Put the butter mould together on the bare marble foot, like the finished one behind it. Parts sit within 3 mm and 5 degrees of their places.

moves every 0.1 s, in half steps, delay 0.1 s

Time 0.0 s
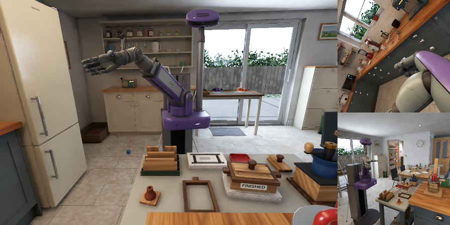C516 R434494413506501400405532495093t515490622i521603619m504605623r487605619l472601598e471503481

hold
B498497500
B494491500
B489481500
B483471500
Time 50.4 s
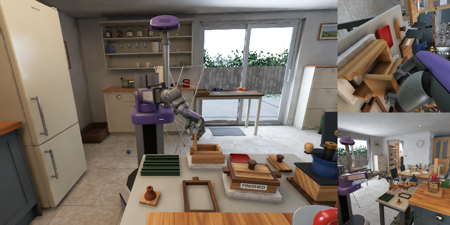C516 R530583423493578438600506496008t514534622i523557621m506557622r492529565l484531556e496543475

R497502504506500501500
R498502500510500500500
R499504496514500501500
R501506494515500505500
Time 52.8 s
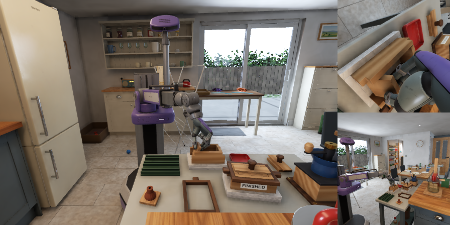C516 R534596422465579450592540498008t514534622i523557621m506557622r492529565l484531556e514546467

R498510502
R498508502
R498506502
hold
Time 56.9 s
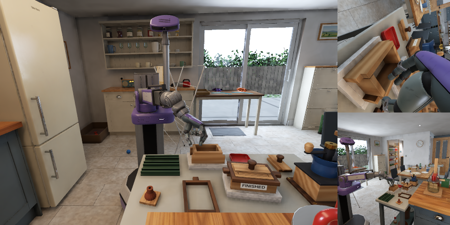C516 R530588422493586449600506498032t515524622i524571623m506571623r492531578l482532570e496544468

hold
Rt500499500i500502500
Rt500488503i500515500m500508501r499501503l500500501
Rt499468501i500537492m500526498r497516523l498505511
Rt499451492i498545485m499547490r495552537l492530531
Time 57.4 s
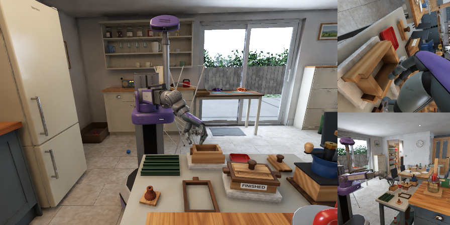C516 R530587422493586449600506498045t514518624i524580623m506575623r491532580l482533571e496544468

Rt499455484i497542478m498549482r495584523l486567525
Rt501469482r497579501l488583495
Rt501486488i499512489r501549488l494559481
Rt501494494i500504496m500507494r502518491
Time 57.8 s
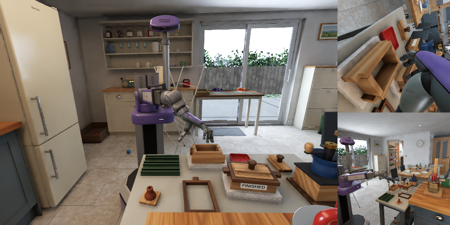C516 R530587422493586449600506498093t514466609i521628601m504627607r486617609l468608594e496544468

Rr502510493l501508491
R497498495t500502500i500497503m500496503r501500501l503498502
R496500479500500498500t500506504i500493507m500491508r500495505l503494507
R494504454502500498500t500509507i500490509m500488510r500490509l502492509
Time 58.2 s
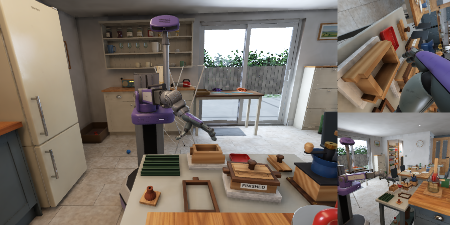C516 R530587422493586449600506498093t515464606i521629601m504629606r488628603l470619583e496544467

R491510425505500497500t500510508i500489509m500491508r500495504l501498502
R491514405505500497500t500508506i500495504m500496503r500495504l501498502
R488516394505500495500t500502502i500496503m500497502
R489514392505500495500t500503502r500497502
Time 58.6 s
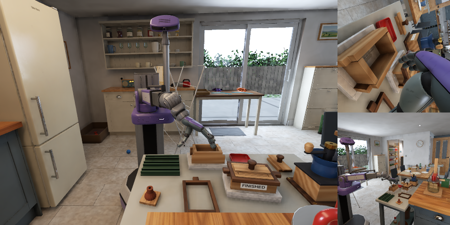C516 R529590407495587452600505498093t515475614i521618610m504619614r488620610l471614588e495546450

R487514390505500495500i500499500m499500500l500499501
R489516390505500497500i500498501m500499500
R489516390505500497500t500496498i500499500m500500501
R490522399503500496500t500499499i500501499m500501500
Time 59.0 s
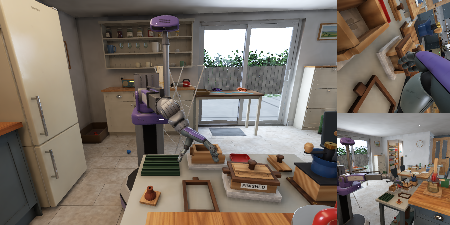C516 R528593389497589455600502498093t515477616i521616611m504618615r488618611l472613590e494548433

R489538415503500496500t500504501i500499500m500499500
R491552437t500510504i500497501m500498500
R495550469500500498500t501500500i500502499m500499500r500501500
R498536489t500497499i500501500m500501500
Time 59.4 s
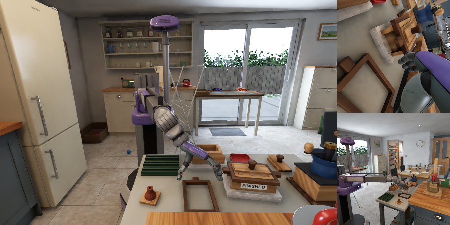C516 R526601371499590457600500498093t515481617i521614611m504616615r488618611l472613590e493556413

R498518502t500496498r500500501
Rr500499500
hold
hold
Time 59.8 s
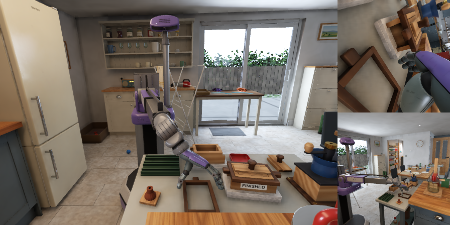C516 R526605370499590457600500498093t515478616i521616611m504618615r488618611l472613590e492558413

hold
hold
hold
R498496502
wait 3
R500512500t500503501i500499501m500497502r500499501l500497502
R500528500t500505503i500497503m500495504r500497503l500495504
R498540500i500496503
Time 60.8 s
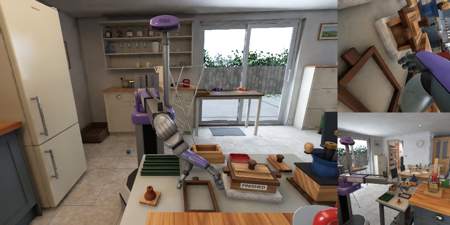C516 R526607370499590457600500498093t515480617i521615612m504615617r488617613l472610592e493560413

R498538502i500495503m500495503r500495503l500495504
R498526502t500501500i500494503m500494503r500493504l500495504
R498514502t500501500i500495503m500494503l500495504
R498504502t500502501i500496503m500495503r500495503l500496503
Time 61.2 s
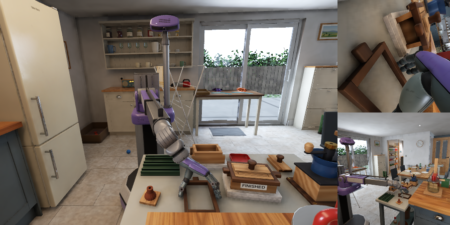C516 R526613370499590457600500498093t515483618i521610615m504609621r488611617l471605596e493565413

Rt500503502i500502499m500495502r500495502l500495503
Rt500499499m500495501r500495502
Rt500503500i500495502m500499500r499494501
Rt500509502i500492504m500498501
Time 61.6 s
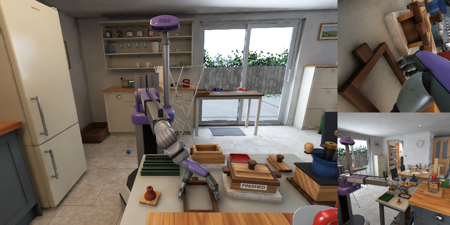C516 R526614370499590457600500498093t515483618i521609616m504605622r488604620l471599600e493565413

Rt500516504i500490504m500497501
Rt500515503i500490503m500495501r500499500
Rm500493501
Rt500511502i500488504m500492501
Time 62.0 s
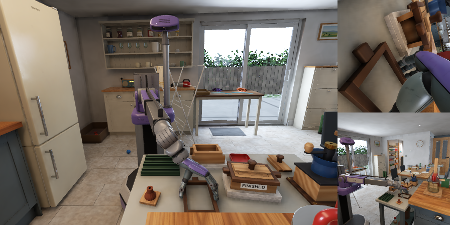C516 R526613370499590457600500498093t514488621i521609616m504608622r487601619l471599600e492565413

Rm500491501
hold
R498488502
R498468502
R499436504500502498500
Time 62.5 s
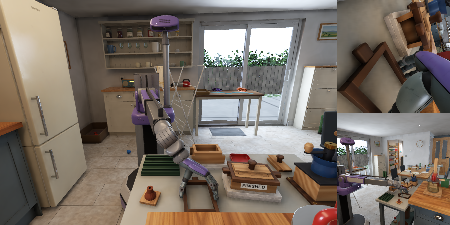C516 R526612370499590457600500498093t515487621i521609616m504607622r487601619l471599600e493564413

R502408513500508498500
R508404526502520498500
R511426539502532500500
R516454546502538500500
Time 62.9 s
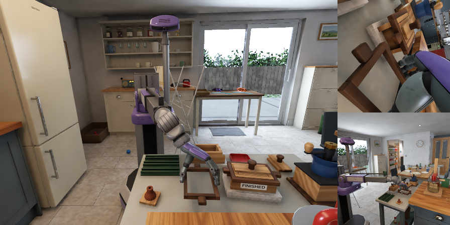C516 R527596374495591459599500487093t515487621i521609616m504607622r487601619l471599600e495550419

R518472548502540500500
R518480548502542500500t498510501
R516482548502542500500
R515482550502542500500
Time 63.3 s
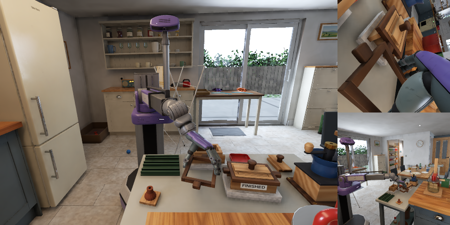C516 R530592383484591463592501461093t515487621i521609616m504607622r487601619l471599600e503546433

R515482550504542499500
R517482550504542501500
R516482548504542501500
R516482548502542500500
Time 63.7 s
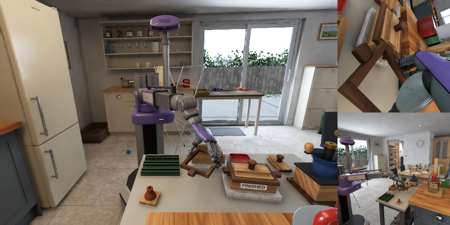C516 R533589392474592471578502437093t515487621i521609616m504607622r487601619l471599600e512544444

R516482548502542500500t498509501i499487504m500491502r501499500
R515482550504542501500
R516482548504542501500
R516482548502542500500
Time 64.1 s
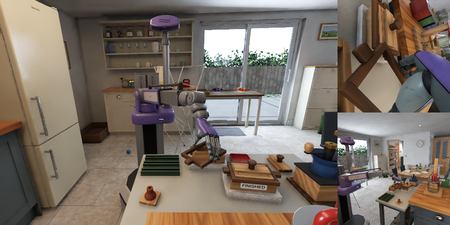C516 R536587401467593481557504418093t515487621i521609617m504607622r488601619l471599600e521541453

R516482548502542500500
R514480547502542500500
R514482547504542501500
R514482547504542501500
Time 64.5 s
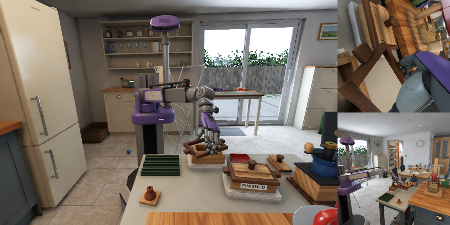C516 R539584410464593492533505406093t515487621i521609617m504607622r488601619l471599600e531538460

R514484547504542501500
R514492545504540501500
R515508543504538501500
R510526532504530501500
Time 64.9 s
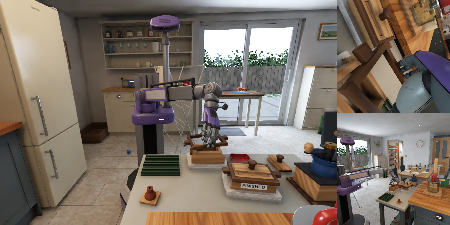C516 R542583419463593504507507400093t515487621i521609617m504607622r488601619l471599600e540536464

R507538519502518500500
R501534508
R497518504
hold
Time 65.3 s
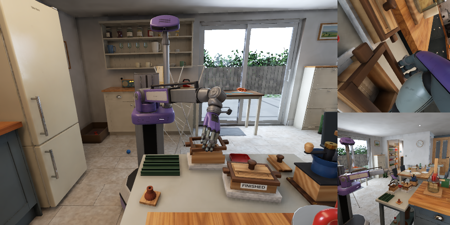C516 R543589422463593508499508400093t515487621i521609617m504607622r488601619l471599600e542542465

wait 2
R500500500i500488504m501490502r499499500
R500504502502500500500
R502508502r500501500
R499510504
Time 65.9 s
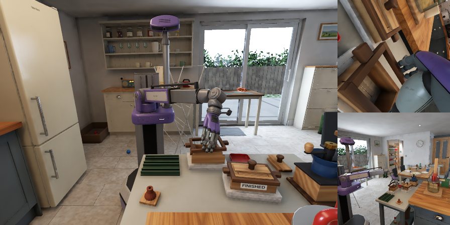C516 R543590422463593508499509400093t515487621i522609617m505607623r487600619l471599600e543542465

R500510502
R500508502
R501504504
R501502506500500502500
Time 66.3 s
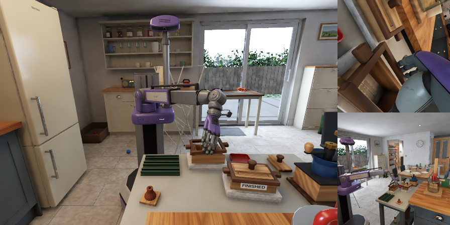C516 R544592422463592509499509400093t515487621i522609617m505607623r488601619l471599600e543544465

R501504506497500504500
R503508505495500505500
R503510505493500505500
R501512504493500505500
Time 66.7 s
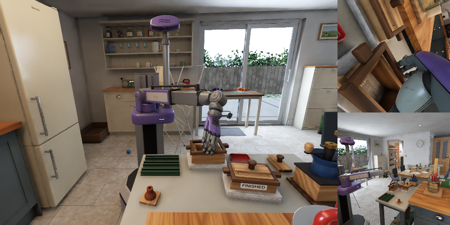C516 R544593423461592507499507400093t515487621i522609617m505607623r488601619l471599600e545546466

R499512504493500505500
R498512502493500503500
R498510500
R496510499498500502500
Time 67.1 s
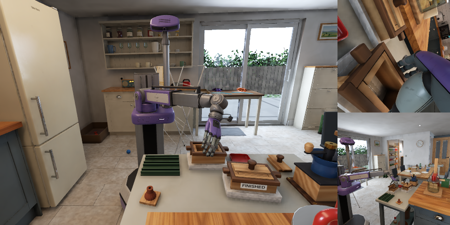C516 R544596423458591503498502400093t515487621i522609617m505607623r488601619l471599600e546550468

hold
R498502502
R498498502
hold
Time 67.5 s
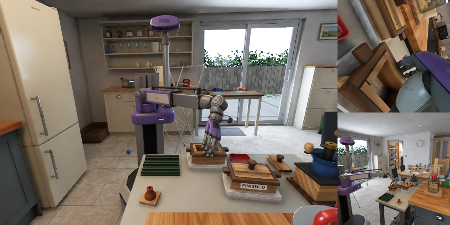C516 R544597423457590502498501400093t515487621i521609617m505607623r488601619l471599600e546551468

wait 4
Rt499505500i500492503m499493501
Rt500501500i500498501m500498500
Rt500499500i500501500m500501500
Rr500501500l500501499
Rt500500499i500500499m500501499r500502500l500502499
Rt500499499i500500499m500501499r500502500
Rt498497497i500506496m500504497r500503500l500504497
